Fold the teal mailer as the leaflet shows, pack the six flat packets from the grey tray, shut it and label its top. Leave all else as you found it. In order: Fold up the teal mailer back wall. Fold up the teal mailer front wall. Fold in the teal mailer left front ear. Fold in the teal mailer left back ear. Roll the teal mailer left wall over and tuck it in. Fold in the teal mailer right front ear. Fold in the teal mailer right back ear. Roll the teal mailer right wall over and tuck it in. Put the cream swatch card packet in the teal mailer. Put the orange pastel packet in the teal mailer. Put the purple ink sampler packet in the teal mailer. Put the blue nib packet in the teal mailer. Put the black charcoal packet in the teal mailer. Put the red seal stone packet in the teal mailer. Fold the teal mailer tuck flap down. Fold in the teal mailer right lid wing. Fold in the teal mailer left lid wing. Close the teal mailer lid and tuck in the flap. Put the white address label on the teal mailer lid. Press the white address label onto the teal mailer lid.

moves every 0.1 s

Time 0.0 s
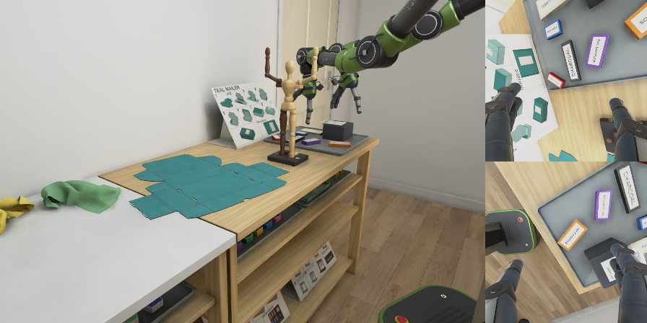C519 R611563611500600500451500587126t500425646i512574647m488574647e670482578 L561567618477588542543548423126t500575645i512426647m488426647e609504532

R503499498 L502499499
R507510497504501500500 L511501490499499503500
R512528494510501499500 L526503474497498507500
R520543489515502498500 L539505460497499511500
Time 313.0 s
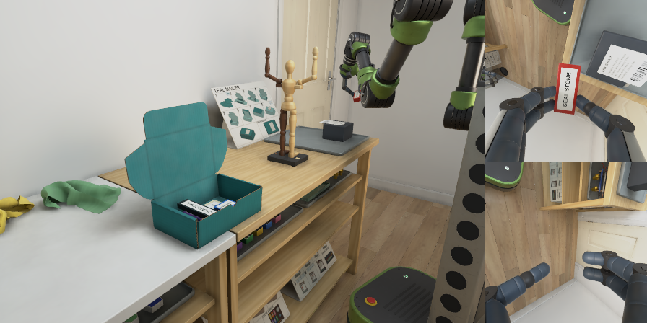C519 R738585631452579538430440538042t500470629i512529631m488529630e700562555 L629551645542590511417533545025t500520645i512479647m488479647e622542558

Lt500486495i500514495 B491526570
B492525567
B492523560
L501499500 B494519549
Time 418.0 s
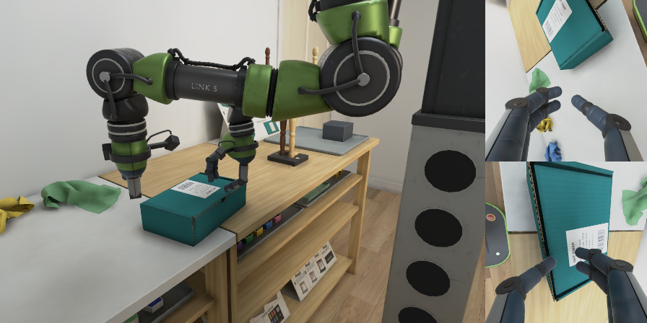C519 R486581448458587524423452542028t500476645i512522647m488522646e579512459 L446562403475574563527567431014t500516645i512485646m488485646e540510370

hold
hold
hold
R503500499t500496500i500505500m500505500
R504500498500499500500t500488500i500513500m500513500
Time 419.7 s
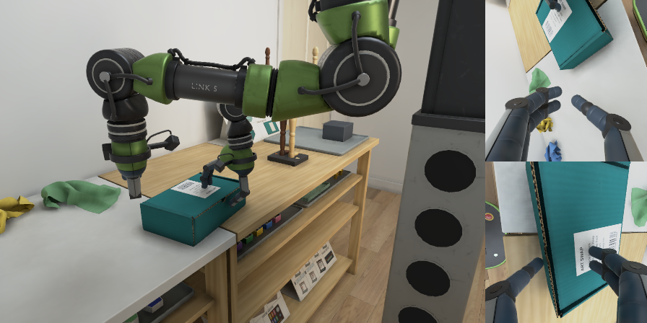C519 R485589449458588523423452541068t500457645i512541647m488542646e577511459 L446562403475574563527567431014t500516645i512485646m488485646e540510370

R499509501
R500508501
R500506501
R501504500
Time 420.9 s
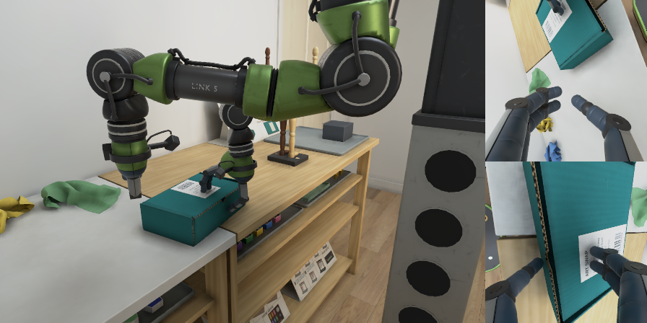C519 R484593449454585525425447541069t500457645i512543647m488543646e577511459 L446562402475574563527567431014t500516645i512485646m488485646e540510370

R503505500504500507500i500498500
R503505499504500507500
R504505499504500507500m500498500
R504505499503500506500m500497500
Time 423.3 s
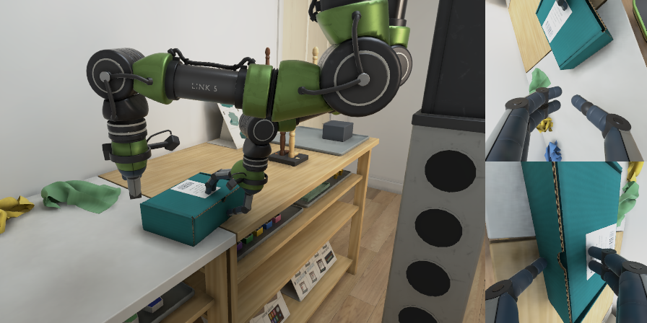C519 R486595448439572533437431535061t500463645i512540646m488541646e585512461 L446562402475574563527567431014t500516645i512485646m488485646e540510370

R506484497500499500500t500499500i500501500m500501500
R508475496t500497500i500504500m500503500
R506466496498500497500t500495500i500502500m500501500
R501461497497501493500
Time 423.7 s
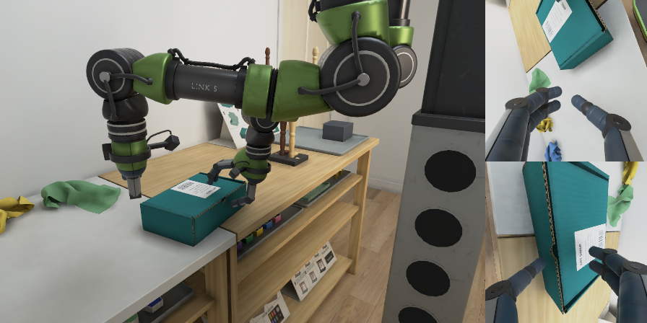C519 R488588447439573532436432534064t500461645i512542646m488541646e589512462 L446562403475574563527567431014t500516645i512485646m488485646e540510370

R490462501495501490500
R479468505495501489500
R467481509495500490500
R460494511496500492500
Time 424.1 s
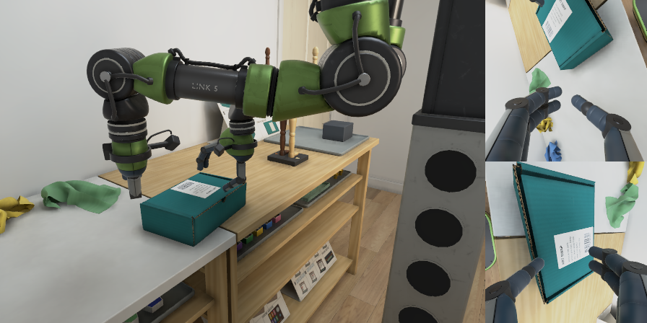C519 R480577448450582527428443539066t500458645i512541646m488541646e581512460 L446562402475574563527567431014t500516645i512485646m488485646e540510370

R456503513497500494500
R458505513497500495500
R471504510
R486501505
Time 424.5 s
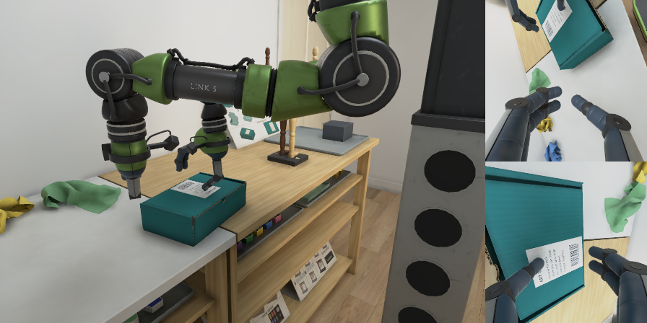C519 R467579452454586524425448541066t500458645i512541646m488541646e565510458 L445562403476574563527567431014t500516645i512485646m488485646e540510370

hold
R501499500
hold
hold
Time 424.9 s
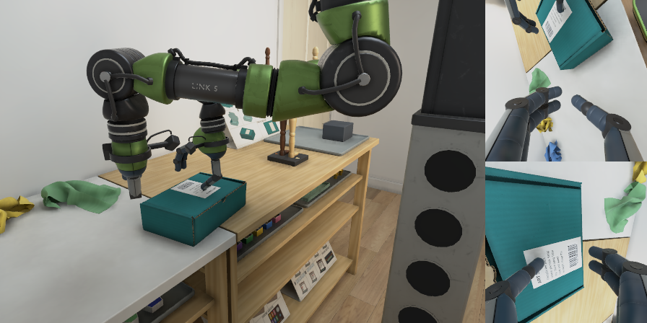C519 R467579452454586524425448541066t500458645i512541646m488541646e564509458 L446562402475574563527567431014t500516645i512485646m488485646e540510370

R501506500
R501512499500501500500
R502513499
R501510499
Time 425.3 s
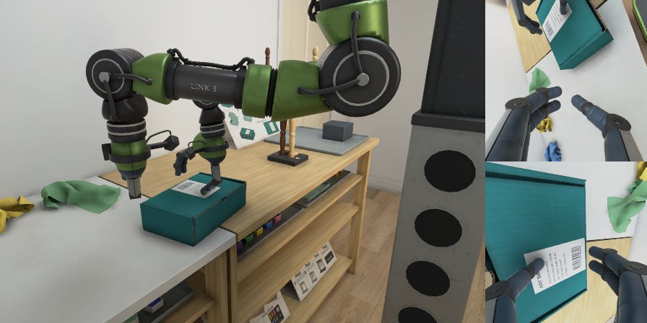C519 R467582452455586525425448541065t500460645i512541646m488541646e563509458 L445562403475574563527567431014t500516645i512485646m488485646e540510370

R502506500t500499501
R501504500t500497501
R500497501
R498491504t500494501
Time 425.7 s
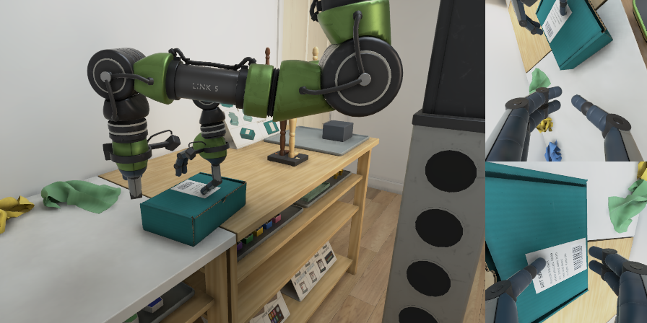C519 R467582452455586524425449541065t500460645i512541646m488541646e563509458 L446562402475574563527567431014t500516645i512485646m488485646e540510370

R491489517t500494501
R485491530t500498500
R487500528t500501500
R493508517
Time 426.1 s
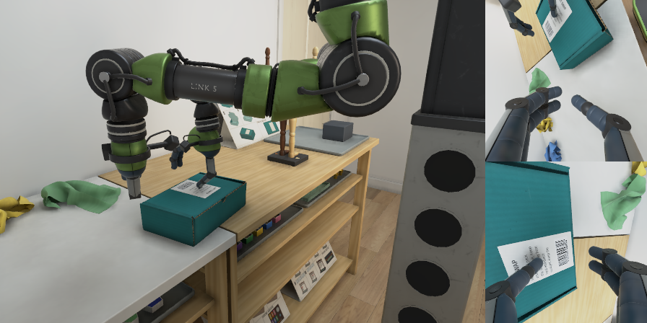C519 R463580460455586524425449541068t500457646i512541646m488541646e560508459 L445562402475574563527567431014t500516645i512485646m488485646e540510370

R498511506
R500509501
hold
R501505501
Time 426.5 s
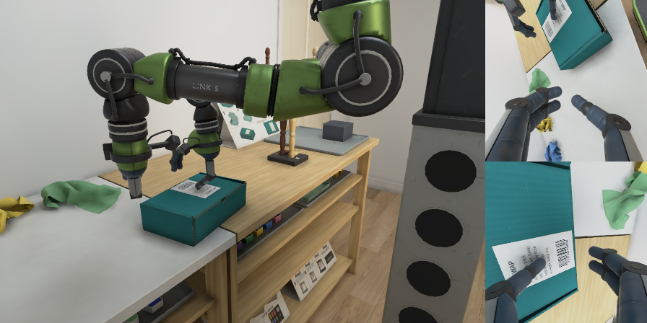C519 R463582460455586524425449541063t500461645i512541646m488541646e559508459 L446562402475574563527567431014t500516645i512485646m488485646e540510370

R500498502t500496501
R498492503t500495501
R487490509t500495501
R477492513
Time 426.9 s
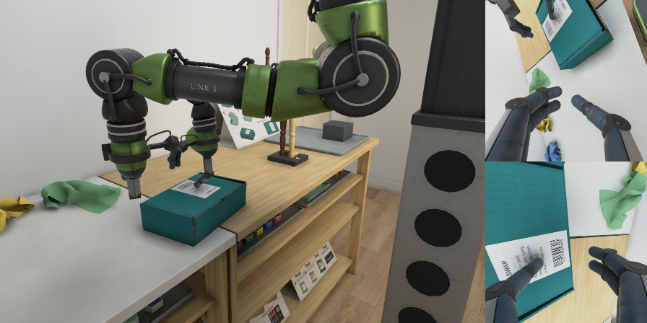C519 R460580462455586524425449541068t500457646i512541646m488541646e558508459 L445562403476574563527567431014t500516645i512485646m488485646e540510370

R478499512t500501500
R488507507
R497510503
R500509500
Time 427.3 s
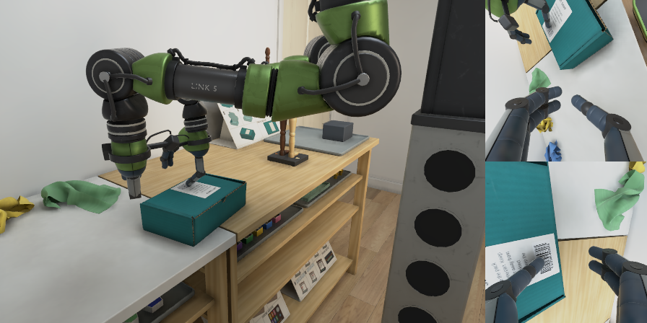C519 R456581464455586524425449541065t500460645i512541646m488541646e552505460 L446562402475574563527567431014t500516645i512485646m488485646e540510370

R501507500
R500505501t500497500
R500499501
R499493504t500494501
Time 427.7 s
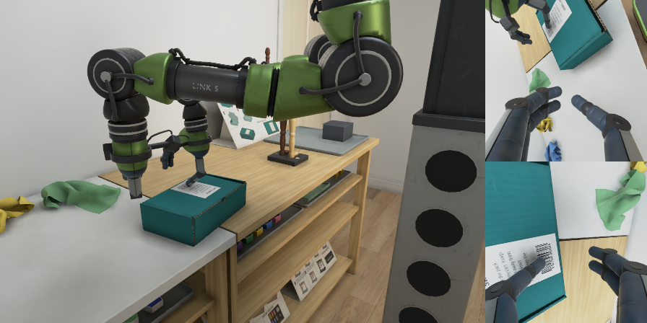C519 R456581464455586524425449541064t500460645i512541646m488541646e551505460 L446562402475574563527567431014t500516645i512485646m488485646e540510370

R495491517
R492492529
R493499527t500501500
R498507516
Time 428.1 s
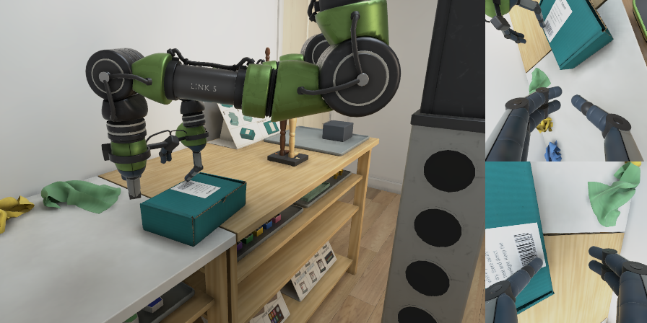C519 R453580471455586524425449541068t500456646i512541646m488541646e550505462 L445562402476574563527567431014t500516645i512485646m488485646e540510370

R500510505
R501509501
hold
R500506501
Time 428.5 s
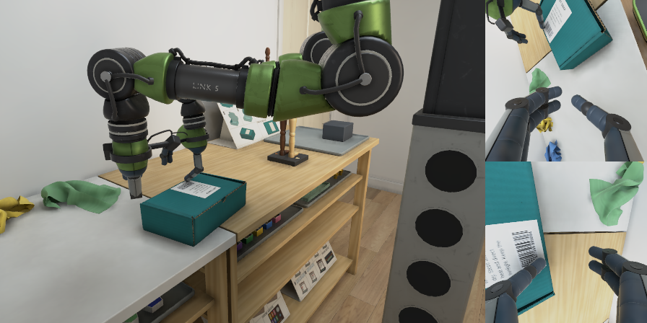C519 R453581472455586524425449541063t500461645i512541646m488541646e548504463 L446562402475574563527567431014t500516645i512485646m488485646e540510370

R500499501t500496501
R498493498t500495501
R489492481t500495501
R481493463
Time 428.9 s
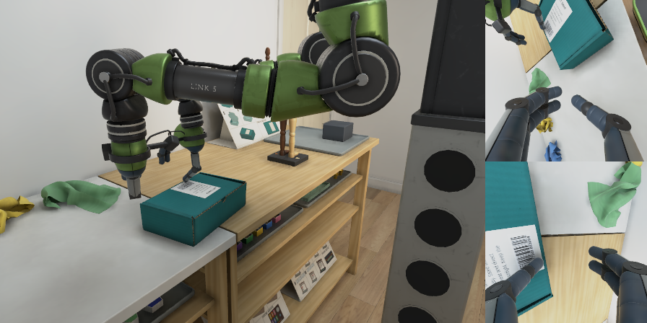C519 R451580470455586524425449541068t500457646i512541646m488541646e548504462 L445562403476574563527567431014t500516645i512485646m488485646e540510370

R483500464t500500499
R491506478
R498510492t500502500
R501509499t500501500
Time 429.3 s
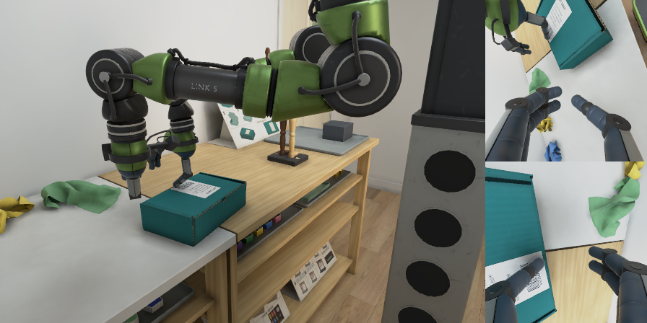C519 R447581462455586525425449541065t500460645i512541646m488541646e542501459 L446562402475574563527567431014t500516645i512485646m488485646e540510370

Rt500499501
R500505501t500497501
R499499502t500495501
R499493502t500494501
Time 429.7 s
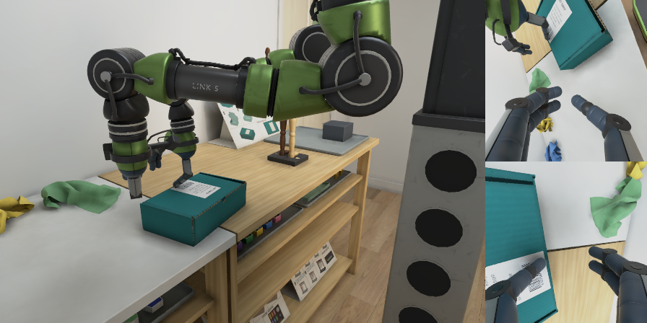C519 R447581462455586524424449541064t500461645i512541646m488541646e542501459 L446562402475574563527567431014t500516645i512485646m488485646e540510370

R500492502t500493501
hold
R502496500t500499500
Rt500502500
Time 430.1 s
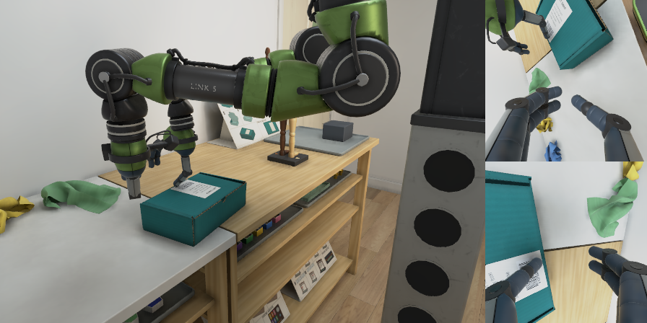C519 R447580462455586525425448541069t500456646i512541646m488541646e543501459 L445562402476574563527567431014t500516645i512485646m488485646e540510370

hold
hold
R502490500 Lt500509500i500490500m500490500
R504478499 Lt500518500i500482500m500482500
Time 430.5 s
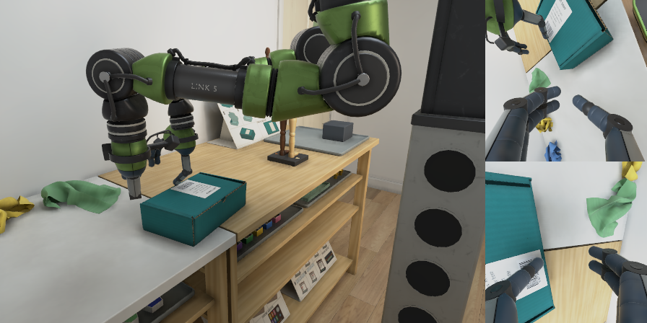C519 R447578462455586525425448541067t500457646i512541646m488541646e543502459 L445562402475574563527567431023t500521645i512481646m488481646e540510370

R510462495 Lt500524500i500476500m500476500
R518453494500499501500 Lt500518500i500481500
R534462500500497504500 Li500489500m500489500
R549479508501495508500
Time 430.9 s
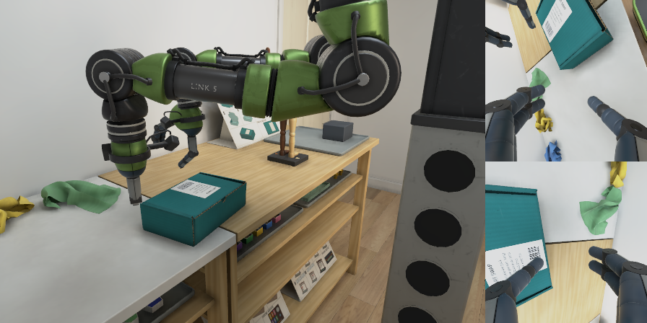C519 R454565461452585524425447540067t500457646i512541646m488541646e551505459 L445562402476574563527567431064t500541645i512460646m488460647e540510370

R560495515501492511500
R564500518501489512500
R564502519501487511500
R564502518502486510500
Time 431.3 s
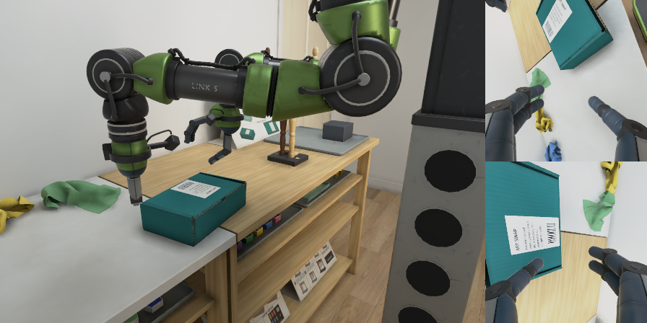C519 R474565467439577517428437530067t500457646i512541646m488541646e579512461 L446562403475574563527567431066t500542645i512460647m488459647e540510370

R563502517503487509500
R563502516504487507500
R563501516504488505500
R562501517504489503500
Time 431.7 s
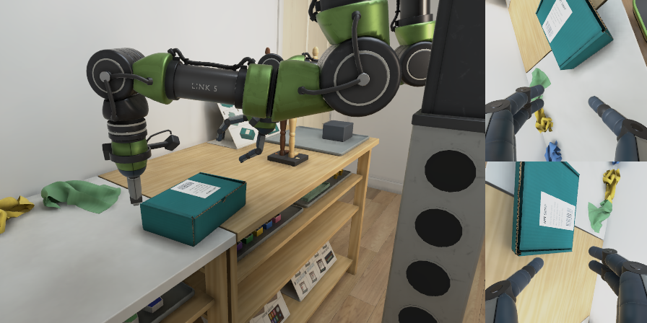C519 R493565472431572511430431518067t500457646i512541646m488541646e604510459 L446562403475574563527567431066t500542645i512460647m488459647e540510370

R562501517504492501500
R561501518504494499500
R561500518503498497500
R557499517502501495500
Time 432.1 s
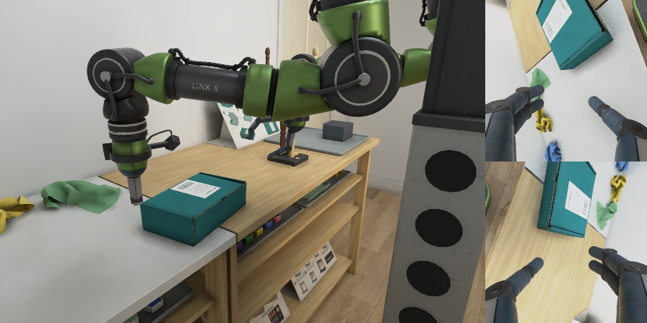C519 R516565479431572508428431509067t500457646i512541646m488541646e621504450 L446562403475574563527567431066t500542645i512460647m488459647e540510370

R540499512
hold
R507500502500501499500
R501500501
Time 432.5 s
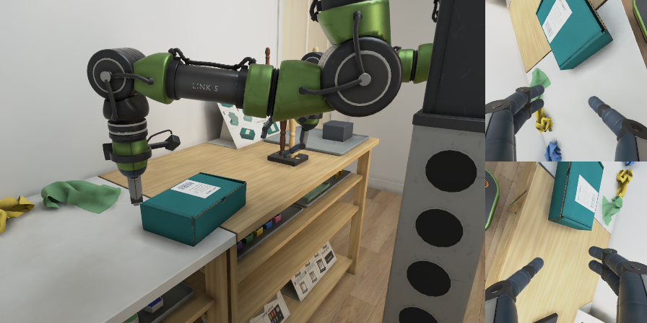C519 R524565481433574509427433510067t500457646i512541646m488541646e626501443 L446562402475574563527567431066t500542645i512460647m488459647e540510370

L500500500
hold
hold
hold
hold
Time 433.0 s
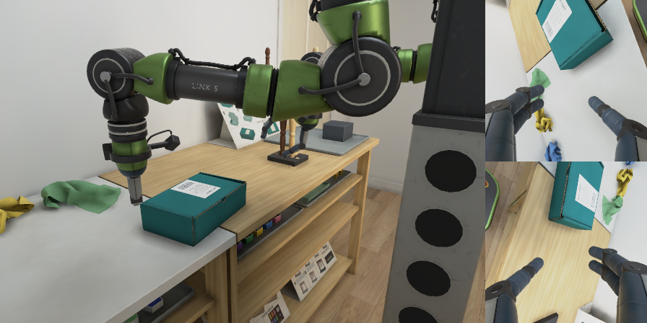C519 R524565481434574509427433511067t500457646i512541646m488541646e626501443 L446562402475574563527567431066t500542645i512460647m488459647e540510370

L500500499
hold
hold
hold
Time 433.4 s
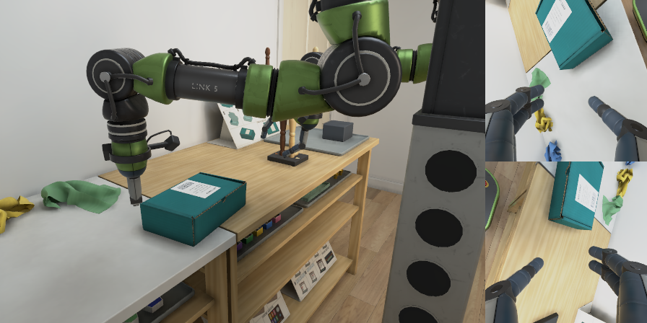C519 R524565481434574509427433511067t500457646i512541646m488541646e626501443 L446562402475574563527567431066t500542645i512460647m488459647e540510370

hold
hold
hold
hold
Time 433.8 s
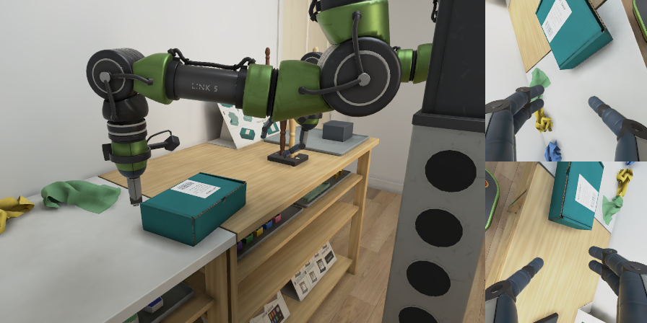C519 R524565481434574509427433511067t500457646i512541646m488541646e626501443 L446562402475574563527567431066t500542645i512460647m488459647e540510370

done
